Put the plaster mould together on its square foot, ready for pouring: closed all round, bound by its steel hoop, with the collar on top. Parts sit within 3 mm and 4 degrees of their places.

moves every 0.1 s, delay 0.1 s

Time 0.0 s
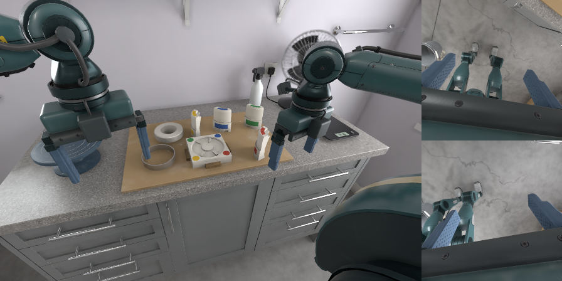C536 R547576336499600500586501551110e613529301 L456560314500600501586499550110e403513261

hold
B502498501
B509493503
B518486505
B528479507
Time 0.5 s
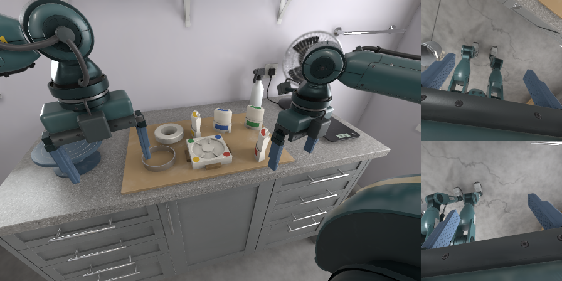C536 R547576336499600500586501551110e613529302 L456560315500600501586499550110e403513262

B535473509
B541469512
B544467513
B546466513
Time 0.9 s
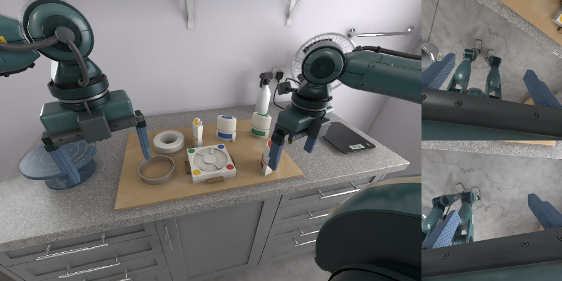C536 R547576336499600500586501551110e613529297 L456560314500600501586499550110e403513259

B545466512
B543467512
B538471511
B532476509
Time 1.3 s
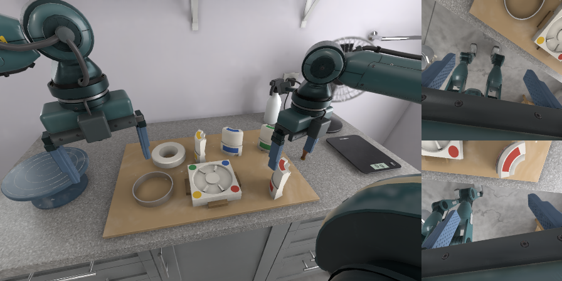C536 R547576336499600500586501551110e613529298 L456560314500600501586500550110e403513259

B523482506
B515489504
hold
hold
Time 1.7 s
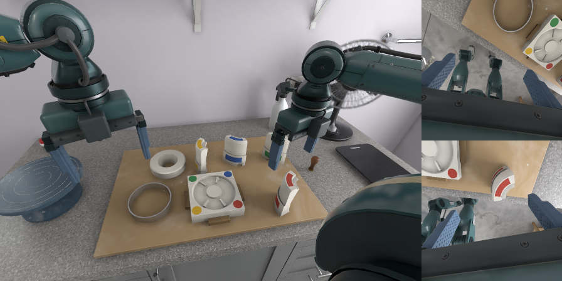C536 R547576336499600499586501551110e613529300 L456560314500600501586500550110e403513260

hold
hold
hold
hold
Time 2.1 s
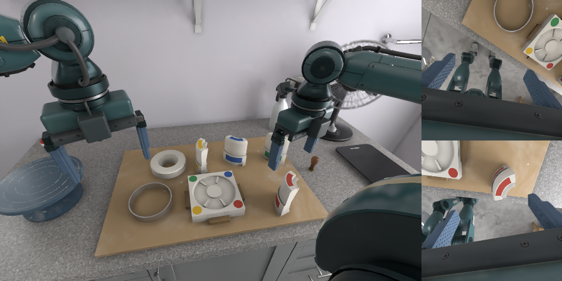C536 R547576336499600500586501551110e613529301 L456560314500600501586499550110e403513261

hold
L498500498500500500497
L491500491
L481500483500500500494
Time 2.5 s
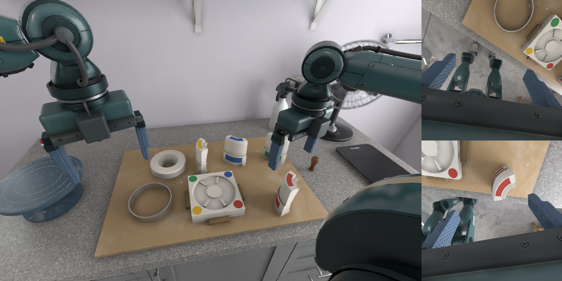C536 R547576336499600500586501551110e613529301 L455560314500600501586500550107e403513261

L470499473
L464499467500500500496
L462500464
L461500464499500500495
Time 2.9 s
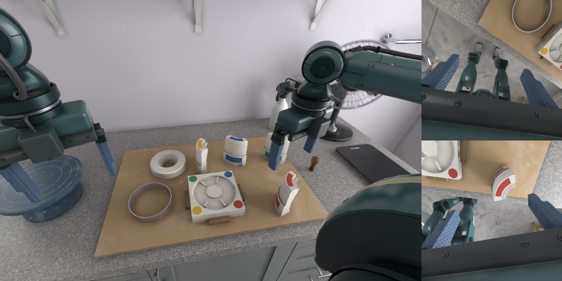C536 R547576336499600500586501551110e613529301 L443560302500600501586499550099e392514251

L461500464e472505456
L461499464499500500496e476505455
L461499464e478507452
L461499464499500500495e481511452
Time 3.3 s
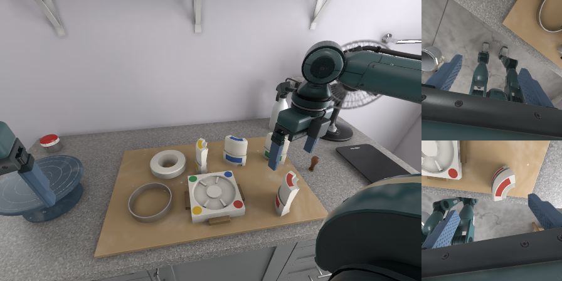C536 R547576336499600500586501551110e613529301 L429560289500600501586499550090e380517232

L461500464e485511451
L461500464499500500496
L462500464
L461499464500500500495
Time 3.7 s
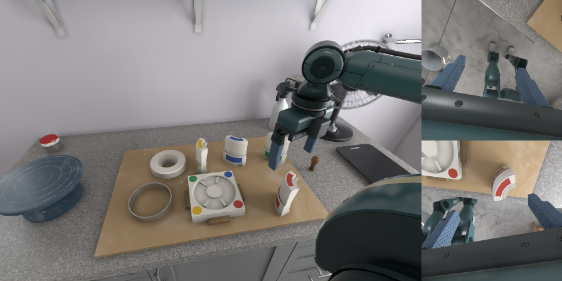C536 R547576336499600500586501551110e613529301 L410560272501600501586499550081e373522212

L461500464
L461500465499500501496
L462500465
L463499466
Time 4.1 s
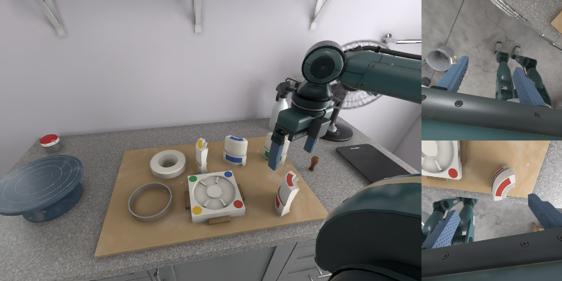C536 R547576336499600500586501551110e613529301 L394560257500600500586500550072e373529192

L470500472
L478500480
L489500491
L496500497500500500497
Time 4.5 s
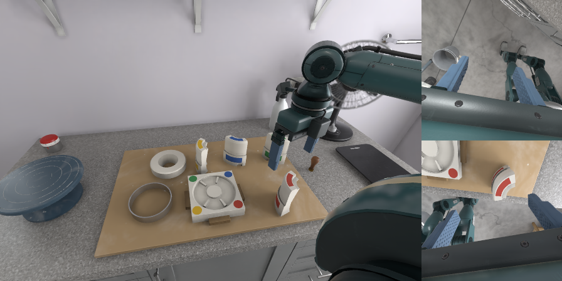C536 R547576336499600500586501551110e613529301 L383560247500600500586500550072e375534179

L500500500500500500497
hold
hold
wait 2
R500500502
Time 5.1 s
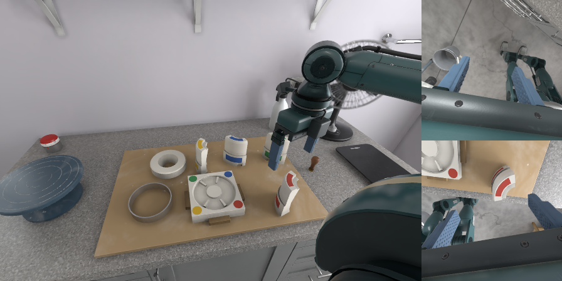C536 R547576336499600500586501551110e613529301 L383560247500600500586500550069e375534178

R501501504500500501500
R502501507499499502500e501504500
R503502510499499503500e500507501
R503503514499499504500e500510502
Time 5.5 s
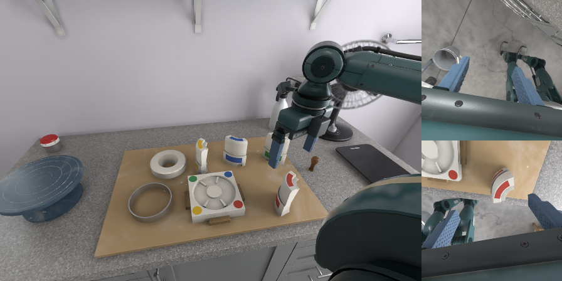C536 R547576338497600499586503551110e614530301 L383560247500600500586500550069e375534178

R503504516499499504500e500512503
R504504518499498504500e500513504
R504506520499497505500e498512506
R504507522499496505500
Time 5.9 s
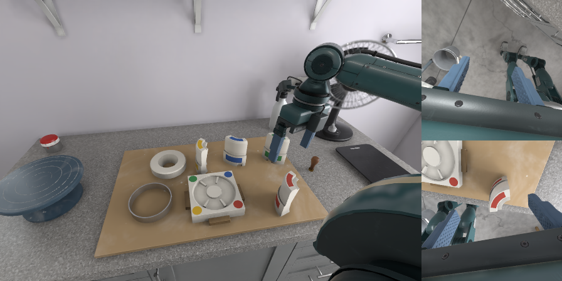C536 R549578345492600497584509553110e613535302 L383560247500600500586500550069e375534178

R503508524499495504500
R503509525499494504500
R502509525499493504500e492514513
R502509526500493503500
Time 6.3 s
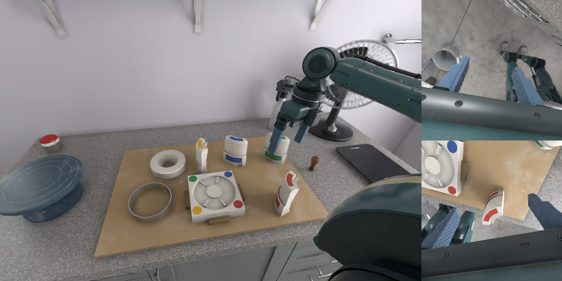C536 R550581355485599494579515559110e611540306 L383560247500600500586500550069e375534178

R501508527500492501500e488512516
R501508527501491500500e487504517
R501504527502491500500e488496516
R503502526502491499500e489491515
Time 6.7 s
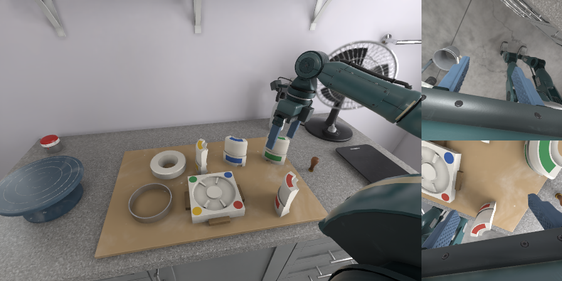C536 R550585366484598493571517569110e606545312 L383560247500600500586500550069e376534177

R504500526502492498500e488490515
R506497525503492496500e487489513 Le501500500
R507496524503492496500e487489512 Le500501500
R508493522503493496500e488489510
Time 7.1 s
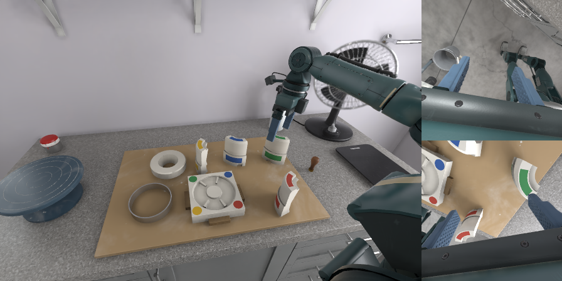C536 R552584377488599494562512577110e601541318 L383560247500600500586500550069e376534177

R509491520503494495500e489489508
R510490518503495495500e491488506
R511490516503496496500e492488506
R510490513503497496500e495490503
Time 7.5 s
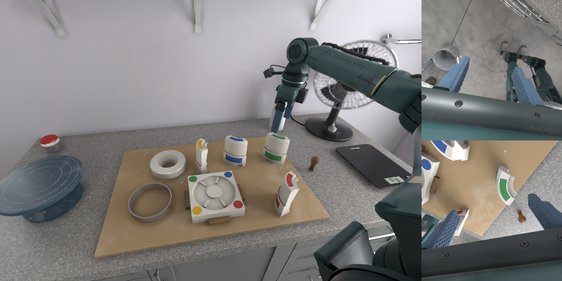C536 R555581384494600497557506582110e596537322 L383560247500600500586500550069e375534178

R508491510502498497500e495492503
R506493508502498497500e496492502
R504495505e498496501
hold
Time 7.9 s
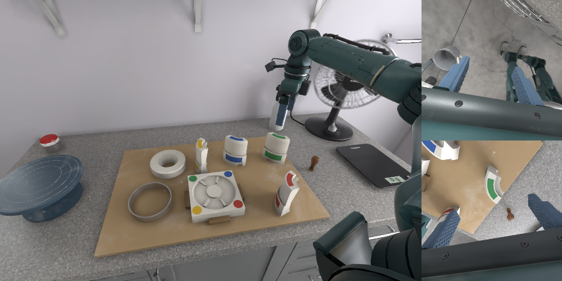C536 R559576389499600500553500585110e594532323 L383560247500600500586500550069e375534178

R501500500
hold
hold
R500502500500500500484
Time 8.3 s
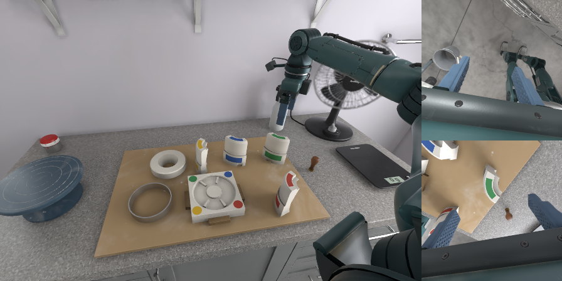C536 R559576390500600501553500585110e594532323 L383560247500600500586500550069e375534178

R499511500
R499521501500500500468
R499528501
R500530501500500500469
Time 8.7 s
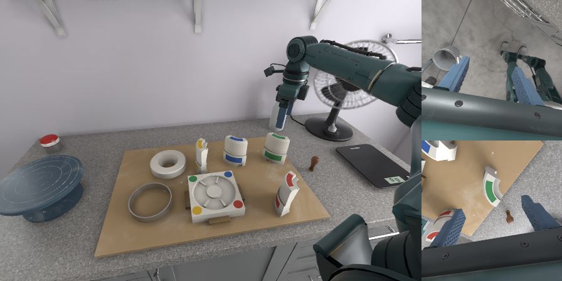C536 R559582390500600501553500585086e594534323 L383560247500600500586500550069e375534178

R499530501
R499531501501499500481
R499532501
R500532501
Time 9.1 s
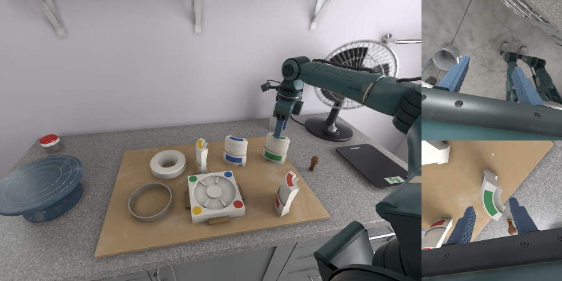C536 R558595390500600501553499585054e594537323 L383560247500600500586500550069e375534178

R500529500
R500525500
R500515500
R500506500
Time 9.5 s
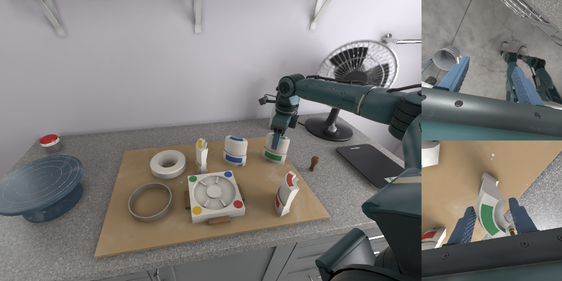C536 R558607390499600501553500585054e594540324 L383560247500600500586500550069e375534178

hold
R500500500500500500460
R500500500500500500460
R500500500500500500460
R500500500500500500460
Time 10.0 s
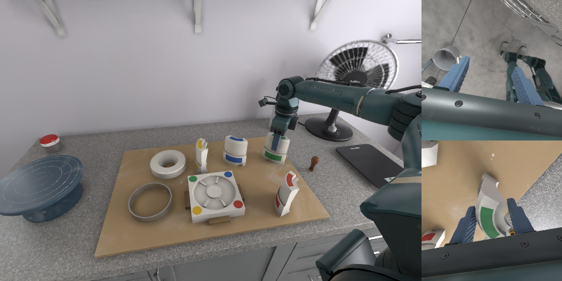C536 R558607390499600501553499585044e594541324 L383560247500600500586500550069e375534178

R501500500500500499464
hold
hold
hold
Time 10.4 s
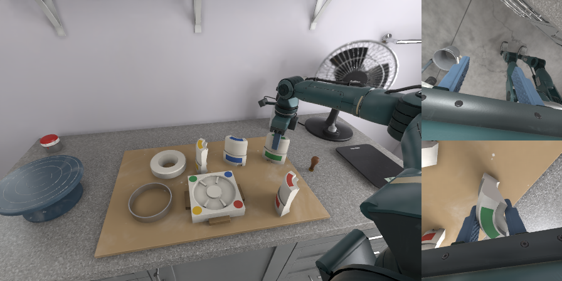C536 R558607390500600501552500585036e594541324 L383560247500600500586500550069e376534178

hold
R500487500500504500500e501493499 Le500500501
R498473500500509500500
R489459496501517500500
R480455489500524500500
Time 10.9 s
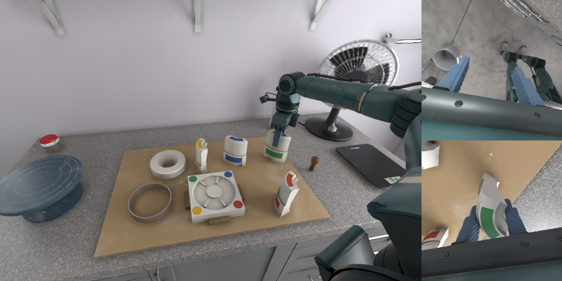C536 R558602390500600501558500582036e594539323 L383560247500600500586500550069e375534178

R469456484500528501500
R463463481500528501500
R459466480500528500500
R458466480500528500500e488487507
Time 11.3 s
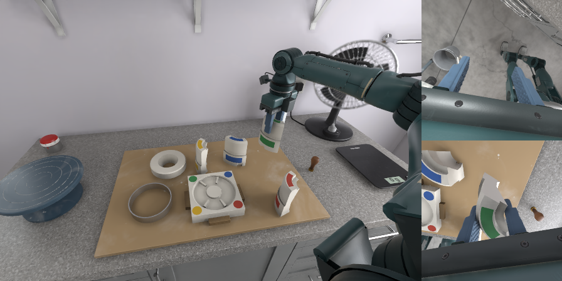C536 R547586384500600501583499556036e594535324 L383560247500600500586500550069e375534178

R459467479500527501500e486485508
R458469478500528501500e484485508
R456478477500528501500e480487510
R452486476500528501500e477489511
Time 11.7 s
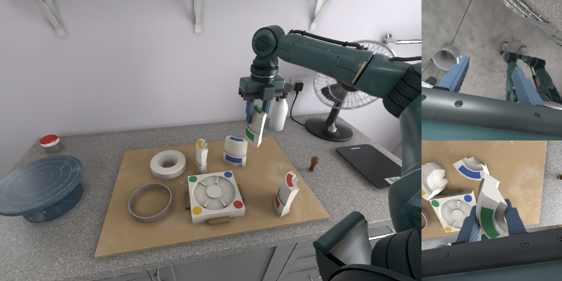C536 R530572375500600502598500519036e588529327 L383560247500600500586500550069e375534178

R450493474499528501500e476491511
R449496474500528501500e473491511
R450499474500528500500e470491511 L500500500
R451500474500527500500e468491510
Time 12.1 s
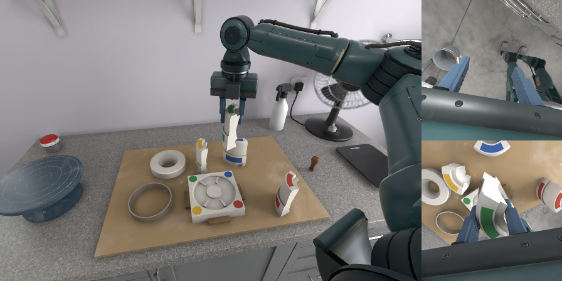C536 R510568364500600501598500480036e578525331 L383560247500600500586500550069e375534178

R454506476500526501500
R462515480500522501500
R477528488500514501500
R491539496
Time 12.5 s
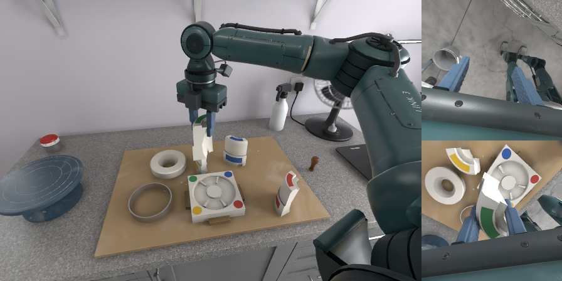C536 R492571354500600501585501447036e565523335 L383560247500600500586500550069e376534178

R499545500500501500500
R501544500e501514502
R501537500
R501527500
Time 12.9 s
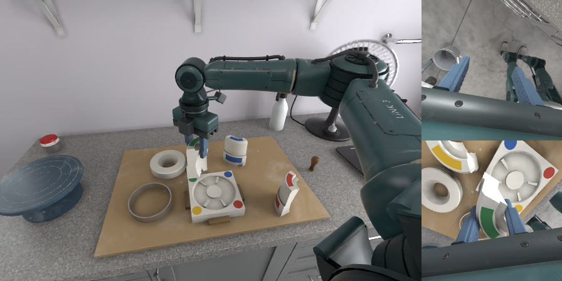C536 R489589353500600501582501443036e563529337 L383560247500600500586500550069e375534178

R501515500
R500505500
hold
hold
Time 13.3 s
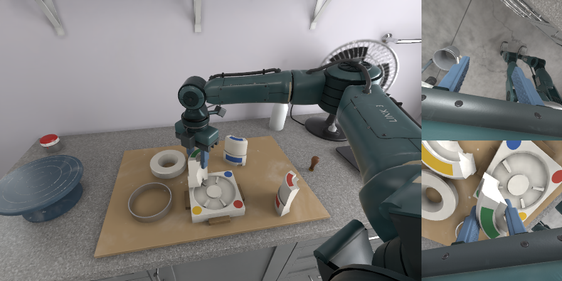C536 R490597353500600501582501443036e563532337 L383560247500600500586500550069e375534178

hold
R505501496
R509503492
R510505492499499500500
R507505494
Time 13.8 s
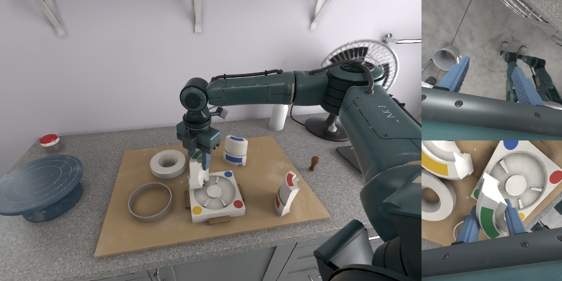C536 R491597351500600501582501443036e565533337 L383560247500600500586500550069e375534178

R504507496
R501507498
R500505499
R500501500
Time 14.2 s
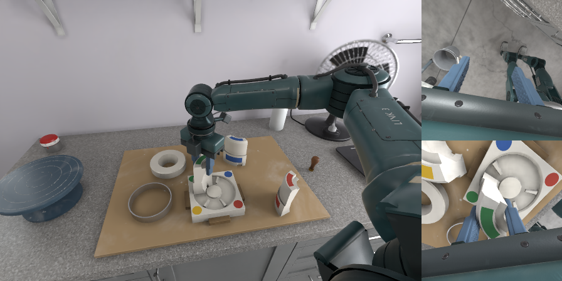C536 R493600350500600500582500443036e567534336 L383560247500600500586500550069e375534178

hold
hold
R500500500500500500511
hold
hold
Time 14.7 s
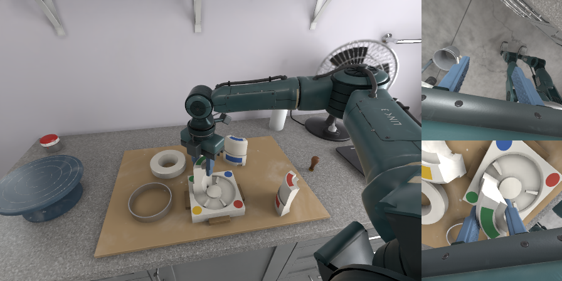C536 R493601350500600500582500443036e567534336 L383560247500600500586500550069e375534178

hold
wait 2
R500488500
R500475501500499500503
R499464506500492500500
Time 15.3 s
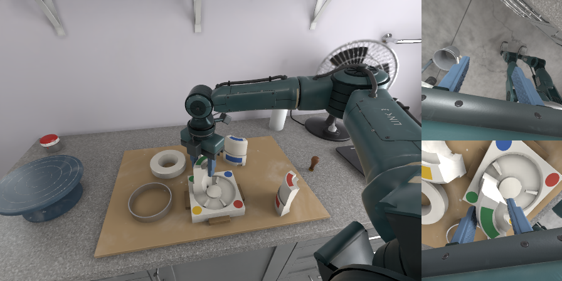C536 R493599350500600500582500443047e567534336 L383560247500600500586500550069e375534178

R499464513500484500504
R497477528499477500500e491490501
R497495542499472499500
R497508549500469499500
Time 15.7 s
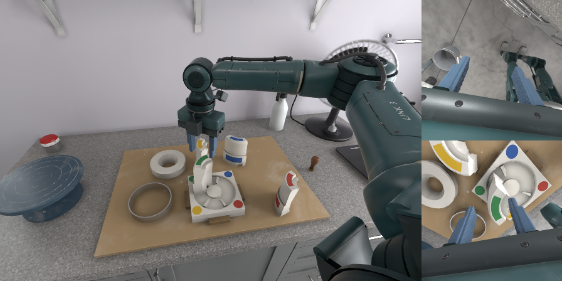C536 R493587354499600500590501457052e566529336 L383560247500600500586500550069e375534178

R497514546500469500504
R497515536500475500500
R498514525501482500500
R499509513501490500500
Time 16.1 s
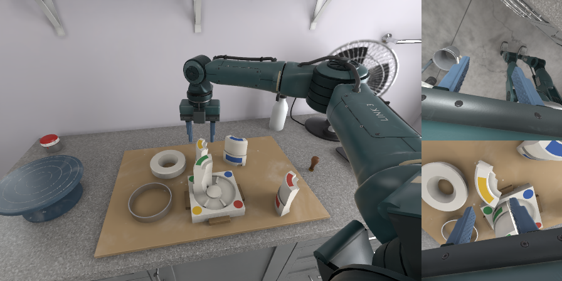C536 R491591374500600499600500501056e557532338 L383560247500600500586500550069e375534178

hold
hold
hold
R499509500501501500497
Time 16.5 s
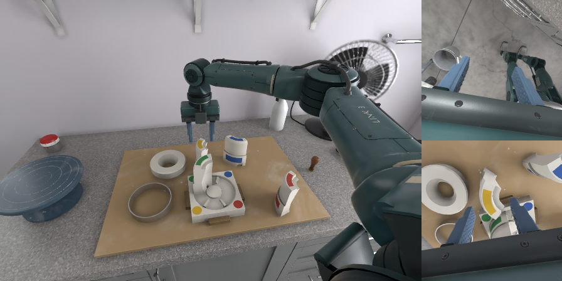C536 R491593377500600499600500510056e555534339 L383560247500600500586500550069e375534178

R498519501
R499527500500500500500
R500527500e497508501
R500524500
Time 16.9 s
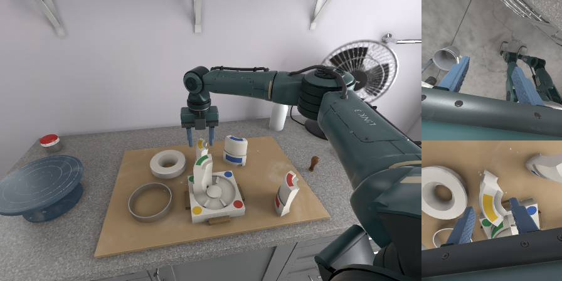C536 R490599377500600500600500509056e555537339 L383560247500600500586500550069e375534178

R500519500
R500512500
hold
hold
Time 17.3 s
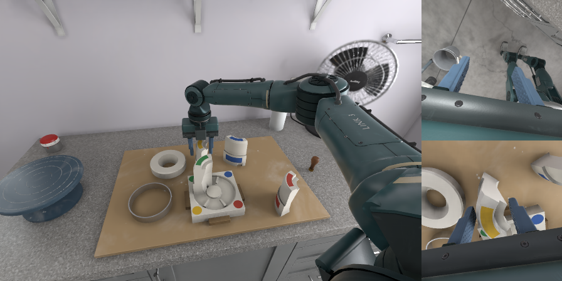C536 R490608377500600500600500509053e554539339 L383560247500600500586500550069e375534178

R500499500500500500460
R500500500500500500460
R500500500500500500460
R500500500500500500463
